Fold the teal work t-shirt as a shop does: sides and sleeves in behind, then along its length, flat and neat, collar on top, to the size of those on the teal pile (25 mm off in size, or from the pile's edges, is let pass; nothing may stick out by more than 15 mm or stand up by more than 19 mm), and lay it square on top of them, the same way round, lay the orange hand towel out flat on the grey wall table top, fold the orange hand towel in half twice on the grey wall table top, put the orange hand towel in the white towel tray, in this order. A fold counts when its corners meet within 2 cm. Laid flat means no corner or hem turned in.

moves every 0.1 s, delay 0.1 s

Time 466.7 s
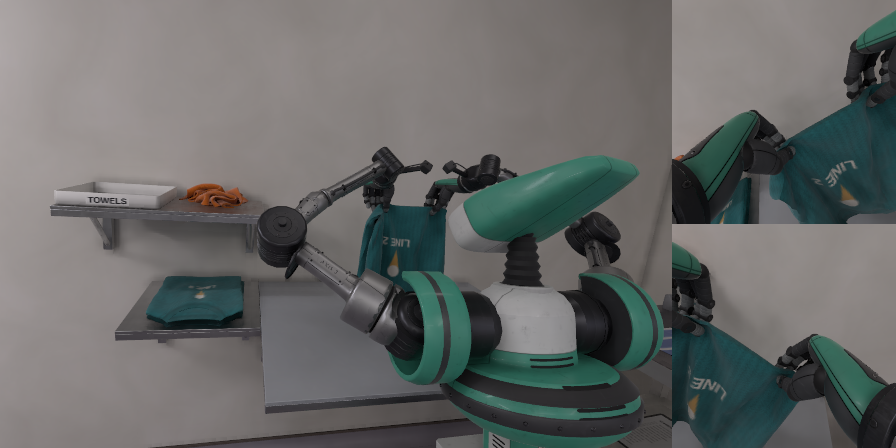C511 R576537525473591531474462589003t513543623i525558626m504563627r488557620l472554609e673540487 L537539516512591540513538409000t523454622i515440626m504447624r488451622l472448609e477545424

R501504494496502505500 L499504495498501500500
R501506492496502507500 L499505493498500500500
R501509491496502510500 L498508490
R501510490495502512500 L498510489499500500500
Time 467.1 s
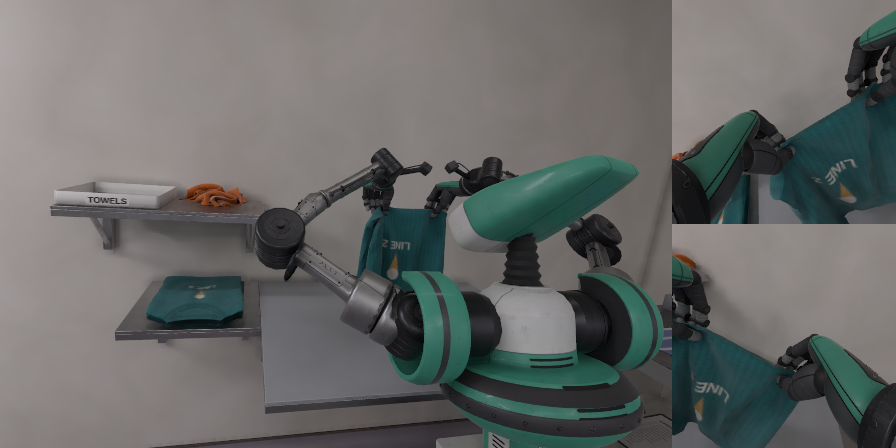C511 R576539523467590527479465591003t513543623i525558626m504563627r488557620l472554609e674542488 L537542514512592537512536407000t523454622i515440626m504447624r488451622l472448609e476545424

R501512490495502512500 L498512489
R500512491495502511500 L498512491498500500500
R499513493496502510500 L497512493
R499512495497502508500i495481492 L497512495
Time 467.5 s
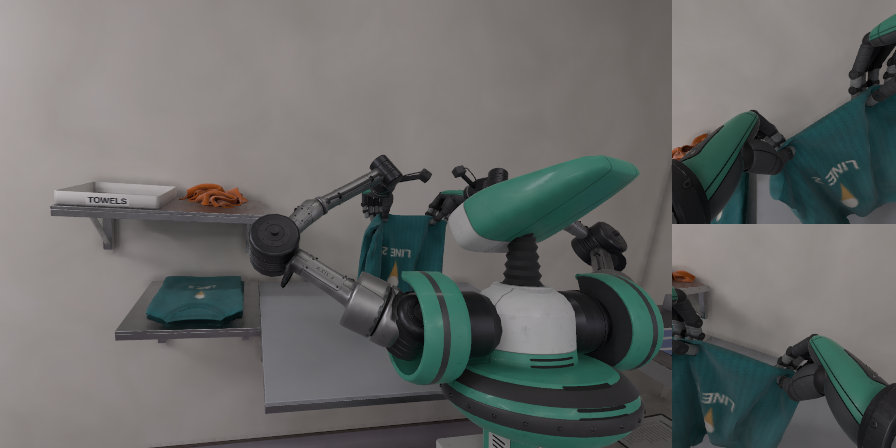C511 R576544519453585522487468594003t513543623i525558626m504563627r488557620l472554609e679546488 L536546510512592536512535407000t523454622i515440626m504447624r488451622l472448609e474548421

R499513497498501506500 L498512496
R499512498 L497512498
R498513500499500502500 L497513501
R497513503e502503500 L497513503
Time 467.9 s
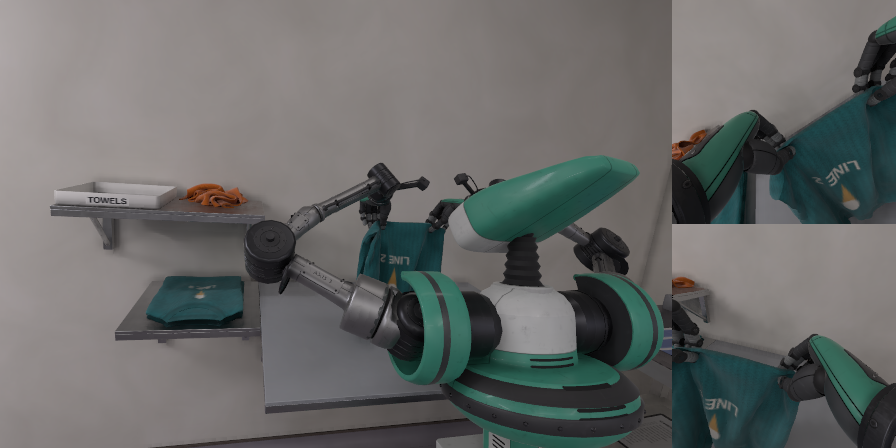C511 R575549518447582521490470595003t511543622i519558626m504562627r488557620l472554609e682550488 L535552508512593536512534407000t523454622i515440626m504447624r488451622l472448609e473551418

R497514506 L497513506
R498512508 L497513508
R497513510500500501500 L496513510
R497513512 L496513511
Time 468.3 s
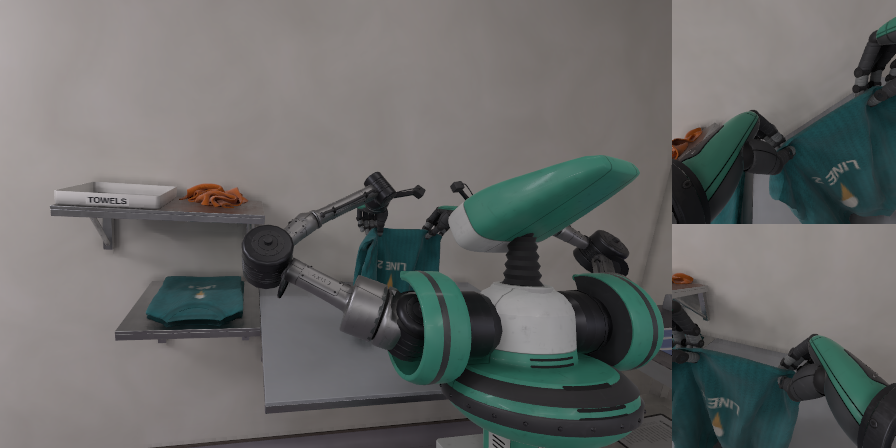C511 R573555520447582521491470595003t511543622i519558626m504562627r488557620l472554609e682552489 L534557511512593536512534407000t523454622i515440626m504447624r488451622l472448609e472553418

R496514512 L496513513
R497513513 L496513513
R496513513 L496513513e500500501
R497513512 L496512513e500501502
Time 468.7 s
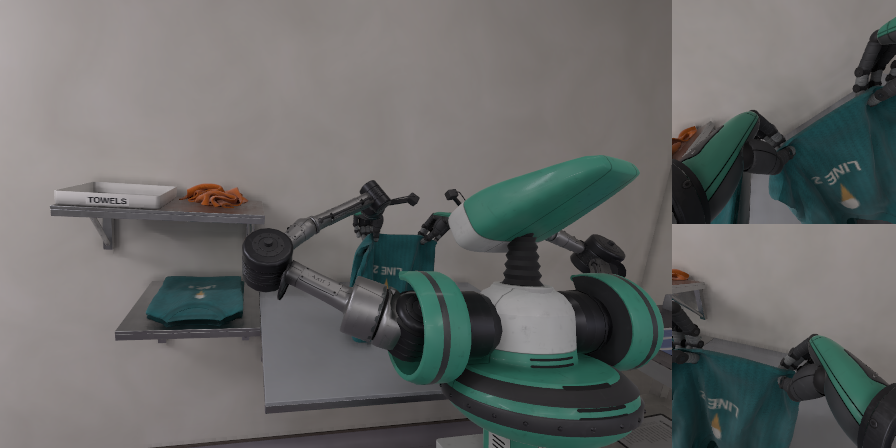C511 R572560525446582521491470595003t511543622i519558626m504562627r488557620l472554609e681555490 L532563516512593535512534407000t523454622i515440626m504447624r488451622l472448609e472555420

R497512511 L497511512500500500500
R498512511 L497513511
R498512511 L497512511
R497512510 L497512511
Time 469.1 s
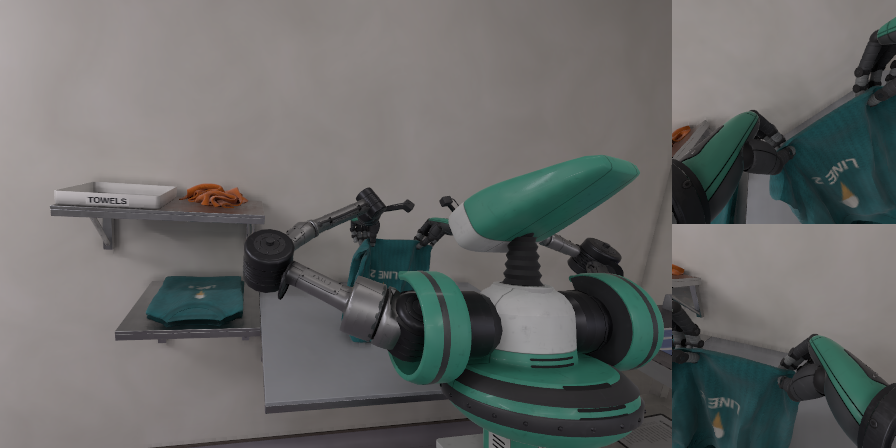C511 R570566530446582521491470595003t511543622i519558626m504562627r488557620l472554609e681558491 L530568521513593535512534407000t523454622i515440626m504447624r488451622l472448609e472556421

R497511510 L497512510
R498511511 L497512510
R498512511 L497511510
R498512510 L498512511
